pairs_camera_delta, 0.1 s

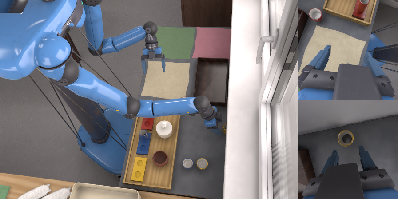R 341 134 1553, 50 51 70, -16 85 -50, 58. L 27 -158 1701, 10 92 39, -99 4 14, 94. Base. Camera 1479, -14 -52 -84

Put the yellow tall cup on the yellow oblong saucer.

R: position x=+22 y=+7 z=+4 rotation rx=+0.1 ry=+0.2 rz=-0.2 | L: position x=+0 y=+0 z=+0 | base forward=+0 left=+0 turn_left=+0.0
